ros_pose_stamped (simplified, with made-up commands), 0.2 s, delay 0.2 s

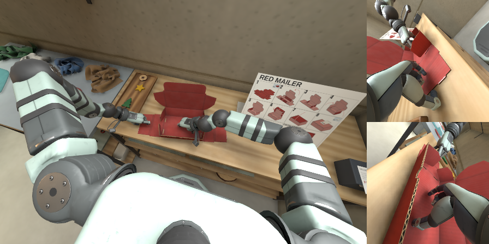R 414 100 793, 12 -3 -99, 22 98 0, 47, tips 11 -1 104, 13 81 104, 5 37 63, -8 34 55. L 374 341 781, 17 -9 -98, -27 95 -13, 29, tips 12 -11 91, 13 -68 91, 5 -37 62, -8 -34 55. Base. Head 17 62. Camera 112 20 1461, 45 14 -88, 30 -95 0
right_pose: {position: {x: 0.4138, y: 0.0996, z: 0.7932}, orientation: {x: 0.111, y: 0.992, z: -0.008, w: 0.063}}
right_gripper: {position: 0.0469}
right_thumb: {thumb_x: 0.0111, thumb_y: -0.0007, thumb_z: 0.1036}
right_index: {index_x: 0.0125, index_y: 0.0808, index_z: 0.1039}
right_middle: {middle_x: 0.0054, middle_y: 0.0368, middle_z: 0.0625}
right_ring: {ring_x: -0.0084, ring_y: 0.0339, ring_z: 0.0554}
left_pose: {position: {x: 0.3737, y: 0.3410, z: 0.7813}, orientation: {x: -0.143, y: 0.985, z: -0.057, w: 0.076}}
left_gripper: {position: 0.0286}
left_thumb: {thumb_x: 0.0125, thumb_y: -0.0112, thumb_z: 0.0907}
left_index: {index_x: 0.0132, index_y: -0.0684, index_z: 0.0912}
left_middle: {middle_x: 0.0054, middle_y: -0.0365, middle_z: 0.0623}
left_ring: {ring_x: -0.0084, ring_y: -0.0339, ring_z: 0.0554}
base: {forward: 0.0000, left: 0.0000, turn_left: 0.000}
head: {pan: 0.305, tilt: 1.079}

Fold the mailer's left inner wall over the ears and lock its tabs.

right_pose: {position: {x: 0.4137, y: 0.0985, z: 0.7823}, orientation: {x: 0.109, y: 0.992, z: -0.003, w: 0.061}}
right_gripper: {position: 0.0322}
right_thumb: {thumb_x: 0.0125, thumb_y: 0.0093, thumb_z: 0.1038}
right_index: {index_x: 0.0133, index_y: 0.0781, index_z: 0.1051}
right_middle: {middle_x: 0.0054, middle_y: 0.0368, middle_z: 0.0626}
right_ring: {ring_x: -0.0083, ring_y: 0.0340, ring_z: 0.0554}
left_pose: {position: {x: 0.3774, y: 0.3278, z: 0.7805}, orientation: {x: -0.144, y: 0.985, z: -0.058, w: 0.075}}
left_gripper: {position: 0.0295}
left_thumb: {thumb_x: 0.0120, thumb_y: -0.0103, thumb_z: 0.0908}
left_index: {index_x: 0.0131, index_y: -0.0685, index_z: 0.0911}
left_middle: {middle_x: 0.0054, middle_y: -0.0371, middle_z: 0.0620}
left_ring: {ring_x: -0.0084, ring_y: -0.0333, ring_z: 0.0551}
base: {forward: 0.0001, left: -0.0002, turn_left: 0.000}
